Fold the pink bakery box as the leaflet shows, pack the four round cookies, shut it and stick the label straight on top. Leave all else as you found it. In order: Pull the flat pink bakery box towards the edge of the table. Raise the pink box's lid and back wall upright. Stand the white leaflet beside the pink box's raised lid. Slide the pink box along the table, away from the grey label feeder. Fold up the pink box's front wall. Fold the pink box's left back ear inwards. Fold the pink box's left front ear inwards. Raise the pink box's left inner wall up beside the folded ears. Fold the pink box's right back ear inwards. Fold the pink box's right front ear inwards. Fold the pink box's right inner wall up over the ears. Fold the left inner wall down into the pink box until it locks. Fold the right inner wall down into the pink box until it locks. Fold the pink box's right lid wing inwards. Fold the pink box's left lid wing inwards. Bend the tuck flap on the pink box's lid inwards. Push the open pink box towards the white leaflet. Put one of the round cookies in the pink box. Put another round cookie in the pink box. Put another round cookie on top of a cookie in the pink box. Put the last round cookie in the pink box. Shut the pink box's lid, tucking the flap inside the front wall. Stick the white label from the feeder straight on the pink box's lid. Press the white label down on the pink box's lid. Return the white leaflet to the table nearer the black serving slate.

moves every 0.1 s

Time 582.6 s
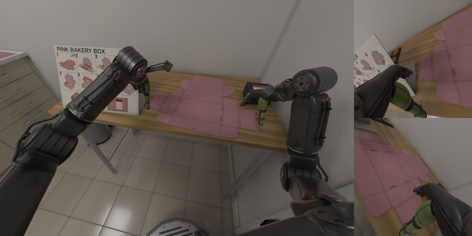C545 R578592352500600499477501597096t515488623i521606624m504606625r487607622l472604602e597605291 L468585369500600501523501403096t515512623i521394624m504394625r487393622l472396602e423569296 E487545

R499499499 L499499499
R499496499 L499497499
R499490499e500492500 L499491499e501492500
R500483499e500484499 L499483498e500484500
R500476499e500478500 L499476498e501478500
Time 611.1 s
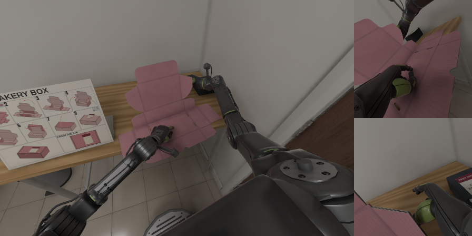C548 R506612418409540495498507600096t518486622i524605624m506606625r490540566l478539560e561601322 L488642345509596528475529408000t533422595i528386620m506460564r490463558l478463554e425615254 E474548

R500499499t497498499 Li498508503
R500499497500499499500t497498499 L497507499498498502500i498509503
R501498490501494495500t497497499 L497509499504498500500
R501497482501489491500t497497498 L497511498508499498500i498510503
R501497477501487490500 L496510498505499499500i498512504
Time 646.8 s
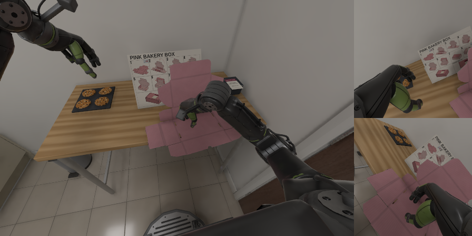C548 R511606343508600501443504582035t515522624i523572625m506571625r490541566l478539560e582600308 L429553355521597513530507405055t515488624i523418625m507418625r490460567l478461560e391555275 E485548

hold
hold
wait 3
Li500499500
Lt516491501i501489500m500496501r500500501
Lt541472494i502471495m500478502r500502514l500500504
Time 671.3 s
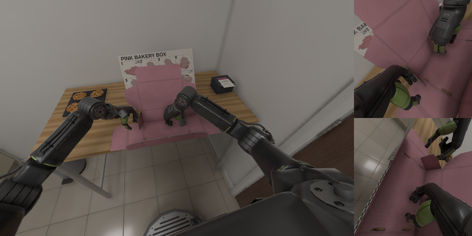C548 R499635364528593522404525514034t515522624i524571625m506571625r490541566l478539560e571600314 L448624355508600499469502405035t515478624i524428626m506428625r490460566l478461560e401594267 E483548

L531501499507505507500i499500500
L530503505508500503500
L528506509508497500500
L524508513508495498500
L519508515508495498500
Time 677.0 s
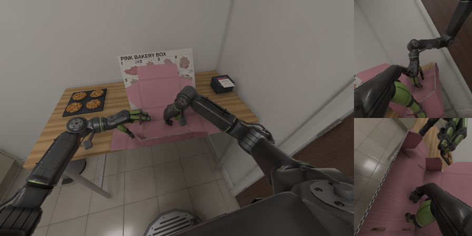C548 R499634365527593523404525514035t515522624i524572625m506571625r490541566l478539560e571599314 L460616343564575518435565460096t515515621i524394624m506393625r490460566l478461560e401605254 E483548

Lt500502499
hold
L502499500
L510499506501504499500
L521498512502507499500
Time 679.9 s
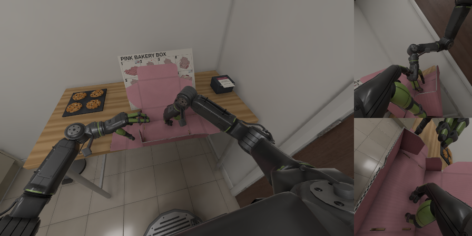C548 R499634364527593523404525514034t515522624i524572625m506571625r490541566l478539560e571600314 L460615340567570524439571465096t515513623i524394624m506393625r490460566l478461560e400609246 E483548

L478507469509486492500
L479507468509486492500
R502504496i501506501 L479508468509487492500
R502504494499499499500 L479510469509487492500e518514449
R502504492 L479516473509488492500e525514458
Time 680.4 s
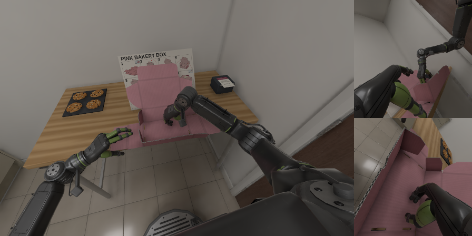C548 R500634364527593523404525514035t515522624i523572625m506571625r490541566l478539560e572600314 L447619322565552555462586465096t515512623i524394624m506393625r490460566l478461560e405618215 E483548

R503504491499499499500 L479523477509490491500e530515470
R503504491499498499500 L478532484509494491500
R503504491i502504501 L479537491509497492500
R503504492 L488525496506499494500
R502504492499499498500i502503501
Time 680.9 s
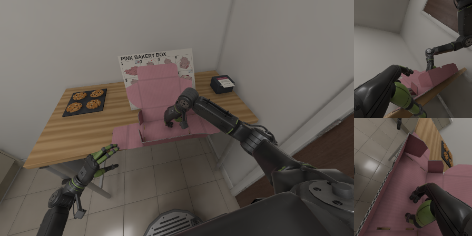C548 R500634361527594523404524512035t515522624i523574626m506571625r490541566l478539560e573600313 L435633315565532569478595476096t515512623i524394624m506393625r490460566l478461560e418625209 E483548

hold
Ri502502500
hold
R502505497i502502500
L500499502t500492501i500508501m500507500
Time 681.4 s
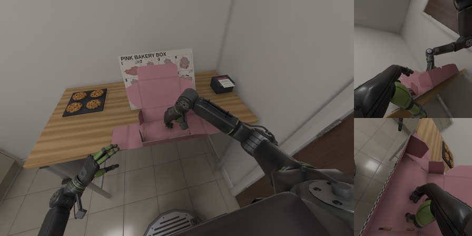C548 R500634360527593523404525512035t515522624i524573625m506571625r490541566l478539560e574600313 L436633315565532569478595476096t515512623i524395624m506393625r490460566l478461560e419625210 E483548

Ri502502501 L500498513t500486501i500514501m500513500
Ri502501501 L501496524t500485501i500514500m500513500
L500496527i500511500m500512500
L499496524t500493501i500512500m500512500
L499495517t500491499i500513500m500512500e495498516
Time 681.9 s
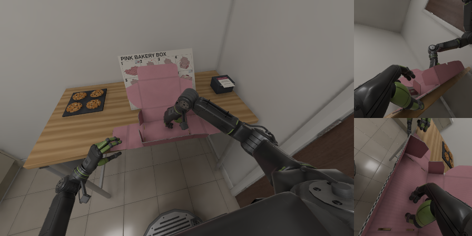C548 R500634360527593523404525512034t515522624i524572626m506571625r490541566l478539560e574600313 L435632327565532569479595476064t515494626i524416625m506414625r490460566l478461560e418626220 E483548

L499495511t500499498i500512500m500512500
L499494506t500494499i500505500m500511500
Ri501502500 L499492504500500501500t500491499i500504500m500505500
L499491501499500502500t499490500m500504500
L499489501t500496500i500504500r500500499l500500499
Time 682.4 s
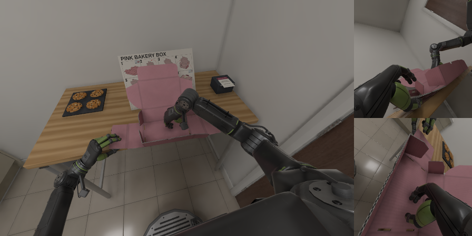C548 R500634360527593523404525511034t515522624i524571625m506571625r490541566l478539560e574600313 L434628330565534568477594475044t515485625i524426625m506426625r490460566l478461560e416625223 E483548

L499486503498500502500t501486498i499509498m500508498r500500497l501500497
L497482507497501503500t502476495i498514497m500512496
L497479511497502503500t501481496i499509498m500508497r500500497l501499497
L499477515496503504500t498505501i501492502m500494502r500500502l500500502
L504474516496505505500t498514503r500500502l500500502
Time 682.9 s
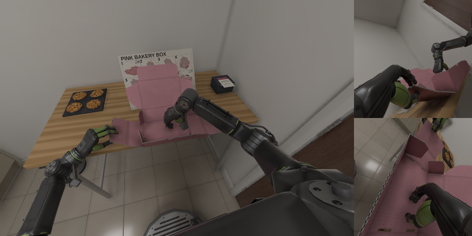C548 R500634360527593523404525511034t515522624i524571625m506571625r490541566l478539560e574600313 L433619336565542563470591470027t516473623i523432625m506431624r490460564l479461558e409621227 E483548

L511473515496505505500t498516503e481484519
Ri500503501 L517474514495505505500t499509501r500500501l500500501e483485518
L521476514496505505500t499504500r500500501e488487520
L525479513497505505500t500499500e493489522
L528482513498505504500t500497500e496490523
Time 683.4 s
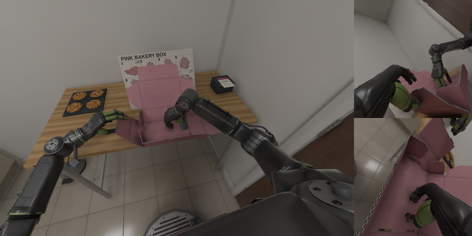C548 R500635360527593523404525511034t515522624i523571625m506571625r490541566l478539560e574601313 L443607343566553553459585467046t514487625i524426626m506427625r490460566l479461560e401614237 E483548

Ri501504501 L529487513498505504500t500495500
L529490513499505505500t501494500
L528492512499505506500t501494500
L527495511498505508500t501494499
L525497509496506511500
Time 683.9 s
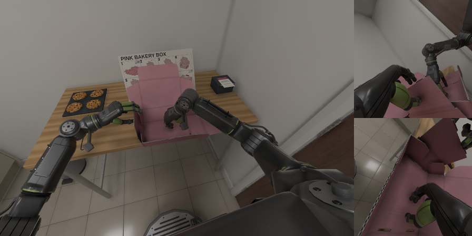C548 R500635360527593523404525511034t515522624i523571625m506571625r490541566l478539560e574601313 L458603350564563544446578469040t515481625i524426626m506427625r490460566l479461560e401608250 E483548

Ri502505501 L522498506494506514500t500496499
L520499505492506515500
L518500504493505514500
L511500502496503509500
hold
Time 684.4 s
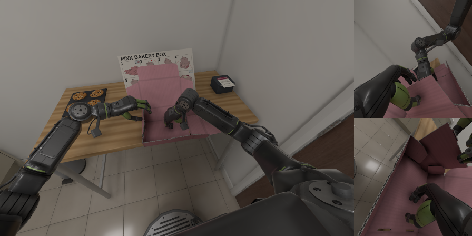C548 R500634360527593523404525511034t515522624i524571625m506571625r490541566l478539560e574600312 L465604352552580531428560466038t515479624i524426626m506427625r490460566l479461560e399598262 E483548

Ri501505501
hold
Ri501506501 L501499500500500501500t500500501i500506500m500505500
L501499500498500504500t500501500
L501500499496501507500t500501500i500506500m500505500
L501500499495502509500i500507500m500505500
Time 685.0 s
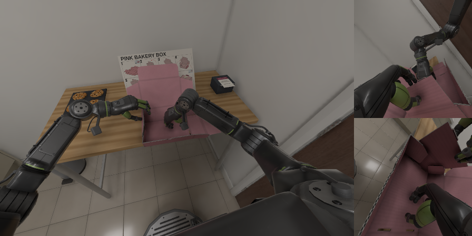C548 R500634360527593523404525511034t515522624i524571625m506571625r490541566l478539560e574600312 L465604352547583529424555465034t515480624i524432626m506431625r490460566l479461560e399596264 E483548

L501500499495502510500i500506500m500505500
Ri502506501 L501500499495501510500i500507500m500505500e497482512
L501500499495501510500i500507499m500505500
L500500499496501510500i500507499m500505500
L500499499496501510500i500506500m500505500
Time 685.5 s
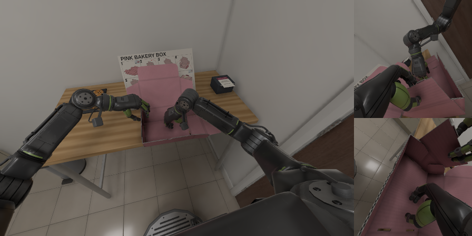C548 R500634360527593523404525511034t515522624i524571625m506571625r490541566l478539560e574600312 L465605351531593520415536463025t514481624i524442625m506439625r490460566l479461560e398587269 E483548

Ri501507501 L500499499495502510500i500504500m500505500
L500499499495502510500i500505500m500505500
L500499499495501510500i500504500m500505500
L500498499495501509500i500503500m500505500
L500498499496501509500t501495500i499501500m500500499
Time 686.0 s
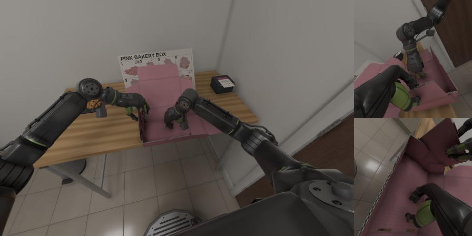C548 R500634360527593523404525511034t515522624i524571625m506571625r490541566l478539560e574600312 L464605351514599509409516462019t514481624i524449626m506446626r490460566l479461560e400580276 E483548

L499498500496501509500t501491499i499502499m500501499r500500499l500500499
L500498500497501506500t501485498i498505498m500503498r500500497l500500497
Lt501482496i498507497m500506497l501500497
Lr500500497l501499497
L500499499t501487497i499506498m500506498r500500497l501499498
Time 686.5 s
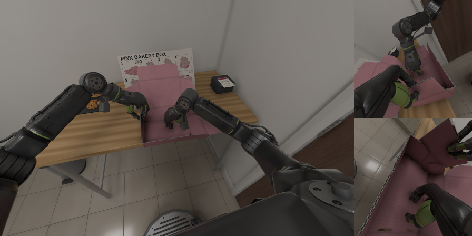C548 R500634360527593523404525511034t515522624i524571625m506571625r490541566l478539560e574600312 L463605351505600505407506463001t515468623i522454624m506450623r490460563l479461557e401576279 E483548

Lt501492498l501500498
Lt501491498r500500497l500500498
L500501499499500503500t501489497i498506497m499507498l500500498
L500503498497500509500t501488497r500499497l500500498
Ri501507501 L499506498495500513500t502486496i498506498l500499498
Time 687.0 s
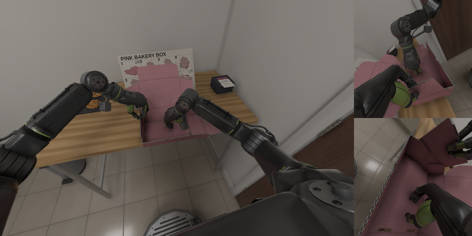C548 R501634360527593523404525511034t515522624i524571625m506571625r490541566l478539560e574600312 L463605350499600504407501463000t515468623i522456623m506453624r491460559l479460553e402575280 E483548

L497509498494500514500
L495512497494500513500m499506497r499499498l500499499
L493515497495500512500l500499499
L492517497495500511500
L493516497496500510500r500498499
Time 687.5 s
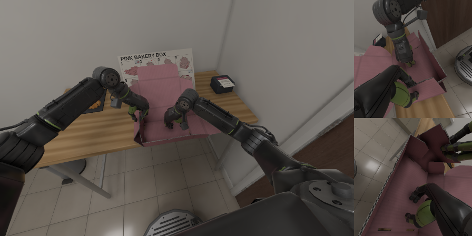C548 R500634360527593523404525511034t515522624i524572625m506571625r490541566l478539560e573600312 L459610350476597494410476464000t514468623i522455624m506453624r490458556l478459551e407570285 E483548

Ri502507502 L494516497497500509500
L494516497496500508500
L496512497497500506500
L499506498499500503500
Ri501508501
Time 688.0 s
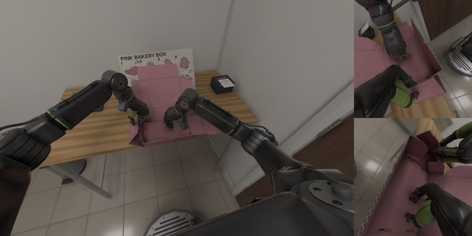C548 R500634360527594523404525511034t515522624i524571626m506571625r490541566l478539560e574600312 L456616349464593489414463466000t514468623i522455624m506453624r490457556l478458551e410570287 E483548

hold
Ri501508500
Lt504486496
hold
Ri501508501
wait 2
L503507499498500504500
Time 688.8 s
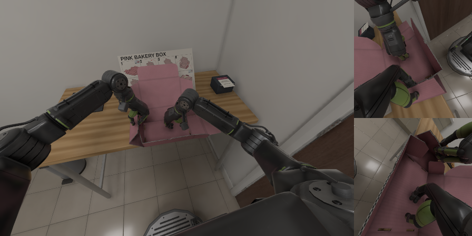C548 R500634359527593523404525511034t515522624i524572625m506571625r490541566l478539560e574600312 L456616349463592489414462466000t514468623i522455624m506453624r490457556l478458551e410570287 E483548

L506512499496500508500
L506509499497500506500
hold
L501502498t505485496m499506496
L502500498501500498500
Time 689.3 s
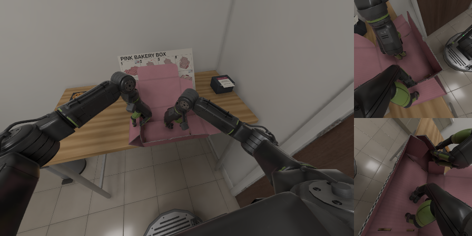C548 R500634359527593523404525511034t515522624i524572625m506571625r490541566l478539560e574600312 L457619349456589486417454467000t514468623i522455624m505453624r490457556l478458551e415569289 E483548

L505492499503500491500
L507484499505499485500e483502490
L503482498507499482500
L498484497507500481500
L490486495507500480500
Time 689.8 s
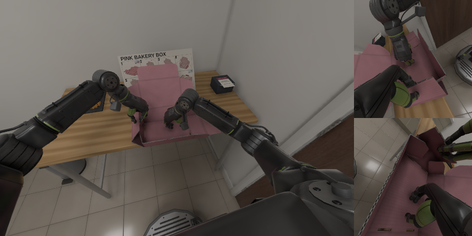C548 R500635359527593523404525511034t515522624i524572625m506571625r490541566l478539560e574600312 L458611349482598496409482464000t514468624i522454624m505453624r490457556l478458551e406571284 E483548

Ri502508502 L485488494507500482500
L489493496504500488500
L496497498
Lt505486495m500508495
hold
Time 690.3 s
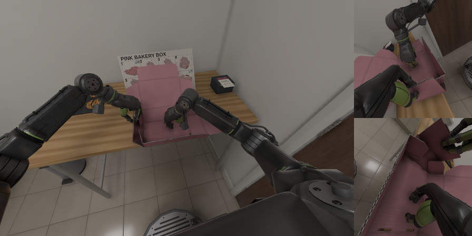C548 R500634360527594523404525511034t515522624i524571626m506571625r490541566l478539560e574600312 L455609348496600501407496463000t515467623i522455624m504452624r490457556l478458551e399575277 E483548

Ri501508501
L500500499
Ri501508500
L500501498
hold
Ri501508501
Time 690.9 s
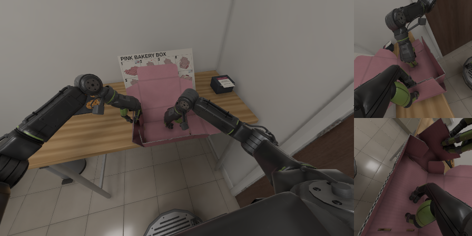C548 R500635359527593523404525511034t515522624i524572625m506571625r490541566l478539560e574600312 L455609348496600501407496463000t515467623i522455624m504452624r490457556l478458551e399575277 E483548

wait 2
Lt503493499i499503499m501505498
Lt499500500i500501500m500501500
Lt500502500i500497501m499498500
Lt500504500i501493502m499496500
Lt501509500i501484501m499485501r500501502l500501501
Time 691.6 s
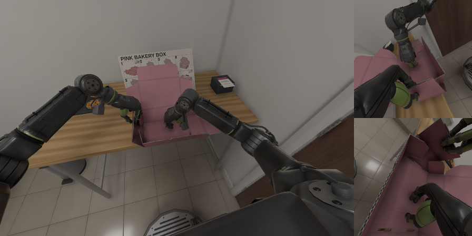C548 R500635359527593523404525511034t515522624i524572625m506571625r490541566l478539560e574600312 L455609348496600501407496463006t514471624i522453625m504449625r490457556l478458551e399575277 E483548

Lt502516500i501474500m500479501r500504503l500501504
Lt501512500i501480500m502482500r500501505l500501503
Lt500506501i501487500r500501503l501501505
Ri501508502 Lt500499500m502496500r500499505l500500503
Lt500495500r500501505l500500503
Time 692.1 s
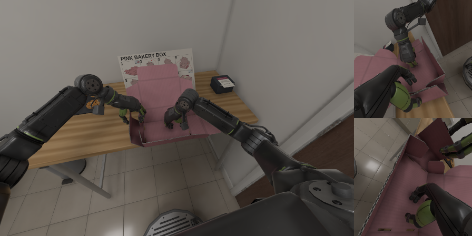C548 R500634359527593523404525511034t515522624i524572625m506571625r490541566l478539560e574601312 L455609348496600501407496463040t515484624i524429625m506429625r490459562l478460557e399575277 E483548

Lt500495500r500501505l500500502
Lr500500502
L500493500r500500501
L500481500l501501501
L501473500501499500500
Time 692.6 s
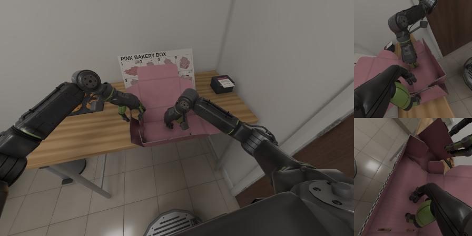C548 R500634359527594523404525511034t515522624i524571626m506571625r490541566l478539560e574600312 L455604348496600502407497463036t515480624i524429625m506429625r490460566l479461559e399574277 E483548

Ri501509501 L503473500501498500500t500498500
R504502501499504501500 L506478500501495499500
R508497504497510503500i501509500 L510483501501492499500t500499500
R512493507497514505500 L514489502502488499500
R512490507497516507500i500501500 L520495502503484499500e500497501
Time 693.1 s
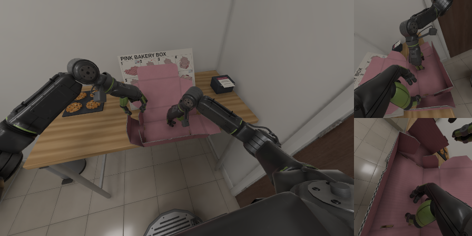C548 R504633361524596515405520525038t515522624i525580626m506571625r490541566l478539560e576601311 L460595349497600504414499449035t515478624i524429625m506429625r490460566l479461559e399570278 E483548

R511487506496516507500i499494500 L523498500504482498500
R511487506496516507500i499492499 L523498499504482498500
R511487507497516507500 L523500499503483499500
R512488508497516507500 L523504501502485501500
R515488510497516507500i500499500 L520511503500490504500
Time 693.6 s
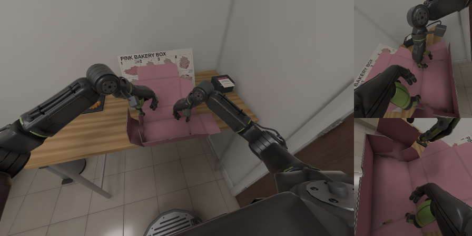C548 R510626365513599502415510552035t515522624i524572625m506571625r490541566l478539560e580601310 L472596350495600508434503425035t515478624i524429625m506429625r490460566l479461559e401569281 E483548

R518488512498515507500 L516520505496495508500
R520488514499515507500 L513527507493499511500
R522488515499516507500 L511531508492503513500
R523489515500516507500 L508534508492504512500
R524488516500516507500 L506535506494504510500
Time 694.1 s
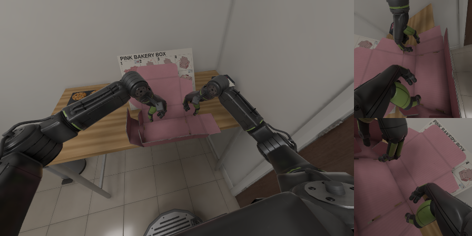C548 R521621374499600498433501574034t515522624i524571625m506571625r490541566l478539560e585600307 L478613354475597495435479427035t515478624i524429625m506429625r490460566l479461559e415570289 E483548

R523487516500516508500 L503536502496503507500
R522488516501516508500 L501536500
R520491518500515507500 L500533499500500501500e506513498
R517497521499515507500 L499528499
R512506526499516507500 L499522499
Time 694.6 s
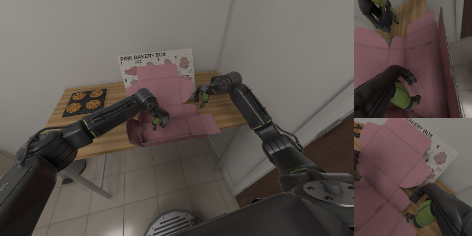C548 R531618385484599499459494591034t515522624i524571625m506571625r490541566l478539560e589600305 L478631355470595492435474429035t515478624i524429625m506429625r490460566l479461559e421577290 E483548

R506516530498516506500 L500519498
R502515525498512505500 L500511498
R499507512 L498507497
R499501502500501500500 Li501495501
hold
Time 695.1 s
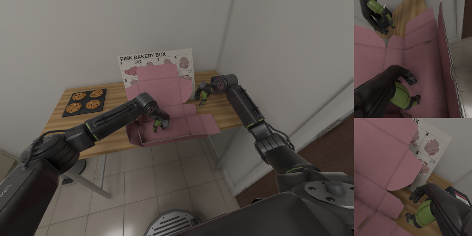C548 R532623394479598499472495596034t515522624i524571625m506571625r490541566l478539560e583601307 L479634356471595494434475429033t515478624i523432624m506429625r490460566l479461559e422579289 E483548

Li502493502
Li502493502
Li502492502
R497498499 Li502491502
hold
R498498499 Li502490502
Li502489502
hold
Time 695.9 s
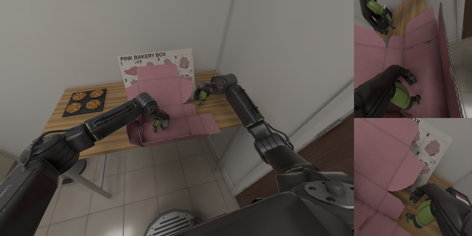C548 R531623394479598499472495596034t515522624i524571625m506571625r490541566l478539560e583601308 L479634356471596494434476429033t515478624i523432624m506429625r490460566l479461559e422579289 E483548

Li502488502
R497509496498498503500 Li502487502
R494521493495494507500
R494522489494492507500 Li503486503
R496513487495492505500
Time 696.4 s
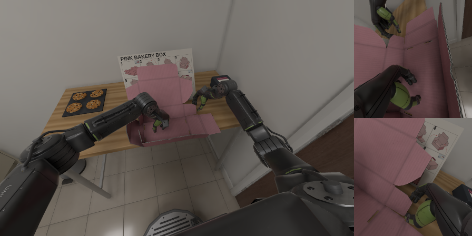C548 R529630390471595490464499593034t515522624i524571625m506571625r490541566l478539560e583603306 L479634356471596494434476429033t515478624i523431625m506429625r490460566l479461559e422579290 E483548

R498502484498492501500 Li503485502
R500494482500492498500
R500488481502491496500 Li502484501
R497486481503489495500 Li502484502
R495486482504488493500 Li502483502
